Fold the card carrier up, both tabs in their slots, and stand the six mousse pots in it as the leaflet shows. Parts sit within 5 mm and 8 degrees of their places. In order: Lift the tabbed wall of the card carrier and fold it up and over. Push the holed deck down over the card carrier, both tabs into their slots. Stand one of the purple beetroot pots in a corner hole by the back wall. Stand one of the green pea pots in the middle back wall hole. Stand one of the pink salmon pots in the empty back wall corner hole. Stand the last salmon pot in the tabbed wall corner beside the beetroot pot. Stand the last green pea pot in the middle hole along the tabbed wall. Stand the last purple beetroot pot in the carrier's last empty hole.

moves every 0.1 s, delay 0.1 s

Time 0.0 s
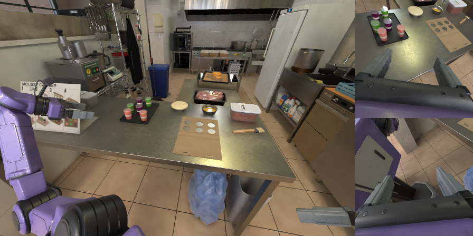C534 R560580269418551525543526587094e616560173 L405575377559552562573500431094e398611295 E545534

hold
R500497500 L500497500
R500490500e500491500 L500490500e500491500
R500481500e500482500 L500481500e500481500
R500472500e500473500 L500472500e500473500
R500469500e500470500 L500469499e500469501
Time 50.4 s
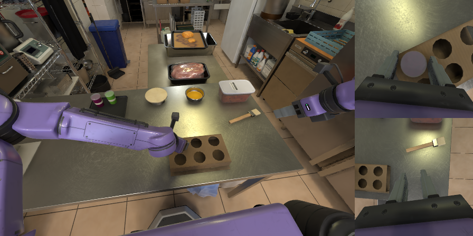C551 R591588328483586547594500533030e632580235 L503631323525585546588500452064e413550289 E490551

L500492500
L500477500
L493460502500498500500
L482446505500496500500
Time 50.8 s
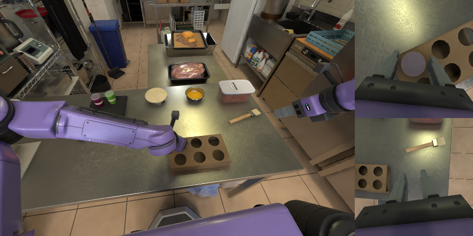C551 R591588328483587547594500533030e632580235 L503627323525585546588500452064e412549289 E490551

L462449512500492500506
L442465520500488500500
L425483525500485500500
L417495529499484500500
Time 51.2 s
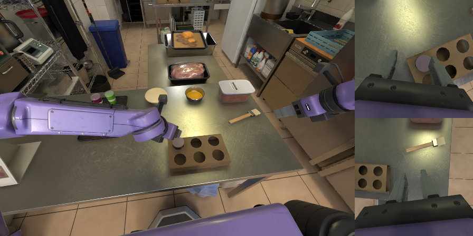C551 R591588328483586547594500533030e632580235 L491612327521585549592500460070e403542281 E490551

L414499529499483500500
L413501529500482500500
L413501529500482501500
L412501529500482501500
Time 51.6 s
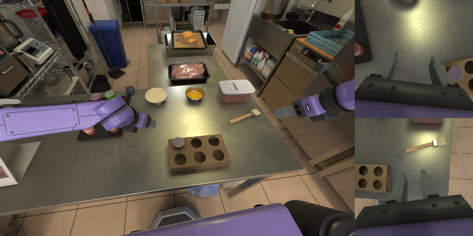C551 R591588328483586547594500533030e632580235 L464612336512585551597499478070e388545269 E490551

L412500529500482501500
L412501528500482500500
L412500528500482500500
L412501528500482501500
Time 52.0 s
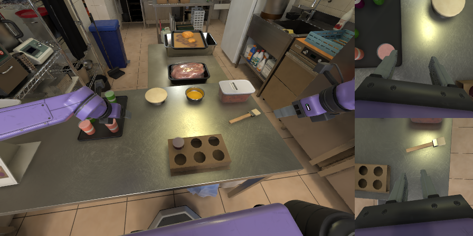C551 R591588328483586547594500533030e632580235 L437611346502585553600499497070e379550258 E490551

L412500528500482501500
L412501528500482501500
L413501528500483501500
L415502527500483501500
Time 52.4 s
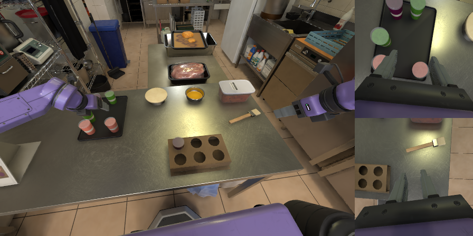C551 R591588328483586547594500533030e632580235 L409611355492585552599499516070e375553253 E490551

L428507524500486501500
L450517518501490501500
L472521512501494501500
L488517506
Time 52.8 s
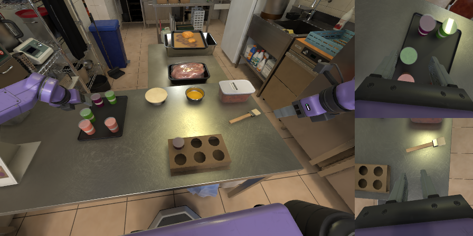C551 R591588328483586547594500533030e632580235 L388614362485585550595500530070e375555254 E490551

hold
hold
L499500500500500500500
hold
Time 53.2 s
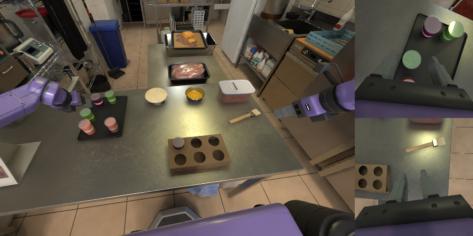C551 R591588328483586547594500533030e632580235 L386617363483585551595500532070e375556255 E490551

hold
hold
L499509501
L498519502
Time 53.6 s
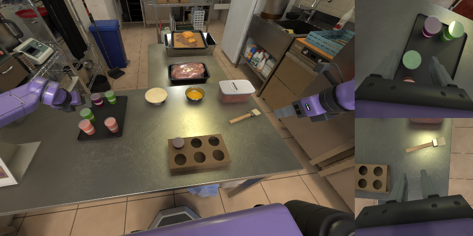C551 R591588328483587547594500533030e632580235 L386617363483585550595500531070e375557255 E490551

L497528504
L497531505
L498528505
L499523504
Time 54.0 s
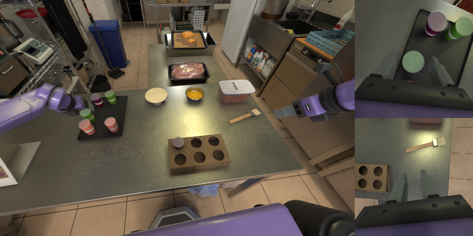C551 R591588328483586547594500533030e632580235 L385626365483585550595500531070e375559257 E490551

L500514503
L500507501500500500474
hold
hold
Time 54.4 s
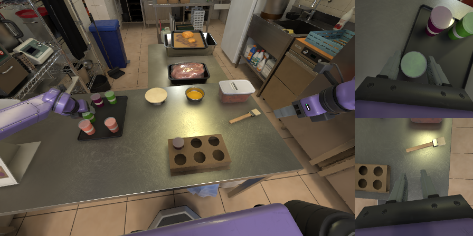C551 R591588328483586547594500533030e632580235 L385630366483585550595500531049e376561259 E490551

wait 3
L500487500
L500471500
L501447500
L505432498500501500500
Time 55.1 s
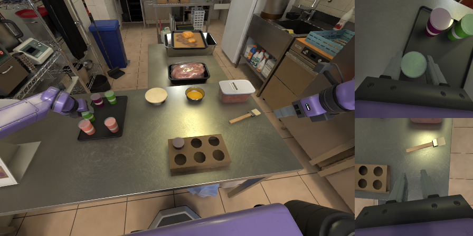C551 R591588327483587547594500533030e632580235 L385628366483585550595500531049e376560258 E490551

L525434492500504500500
L548448486500508500500
L571470480500511500500
L583486477500513500500
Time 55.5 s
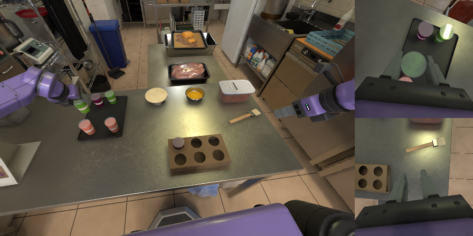C551 R591588328483587547594500533030e632580235 L390608364485585551596500528049e376553255 E490551

L589496475499514500500
L590500474499515500500
L591501474499515500500
L591501474500515500500e516490521
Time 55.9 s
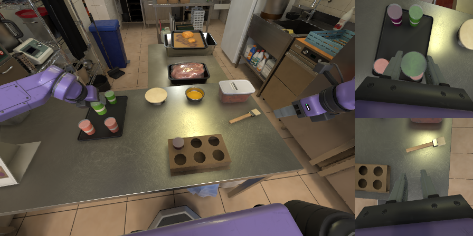C551 R591588328483587547594500533030e632580235 L417604356492585552599500514049e378549256 E490551

L592501474500515500500
L592502473500515499500
L591502473500515499500
L591502473500515499500
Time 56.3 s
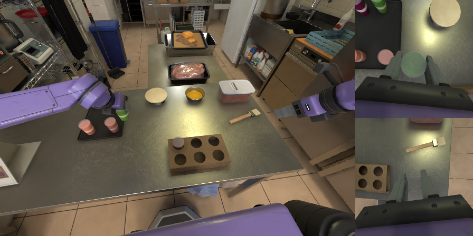C551 R591588328483587547594500533030e632580235 L446605348500585553600501498049e384545263 E490551

L591501472500515500500
L592501472500515500500
L592501472500515500500
L592501472499515499500
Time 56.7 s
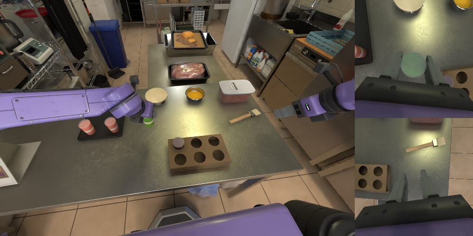C551 R591588328483587547594500533030e632580235 L475605340509585552598501482049e397540274 E490551

L591501472499515499500
L590503473500514499500
L584511474500514499500
L573521477500512499500
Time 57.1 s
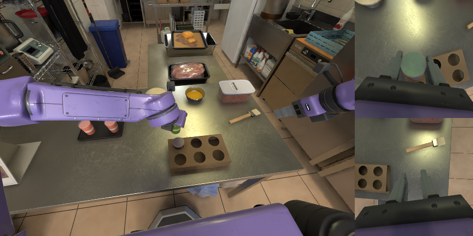C551 R591588328483587547594500533030e632580235 L504605331517585550594501467049e415538284 E490551

L550531484
L527534491
L509526496500502499500
L501515499
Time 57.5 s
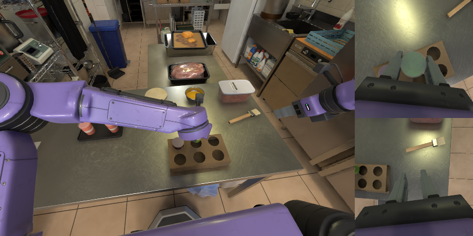C551 R591588328483587547594500533030e632580235 L522613325522585548591500457049e430541290 E490551

hold
hold
hold
L500510500
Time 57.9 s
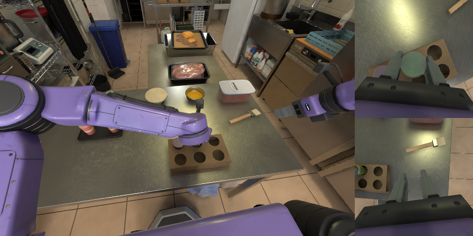C551 R591588328483587547594500533030e632580235 L523617325523585547590500457049e431543291 E490551

L500520500
L499530500
L499532500
L500528500
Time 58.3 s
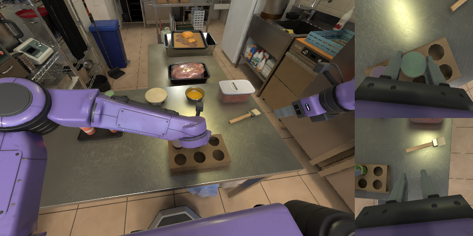C551 R591588328483586547594500533030e632580235 L523622325523585547590500457049e432546292 E490551

L500522499
L500513499
hold
hold
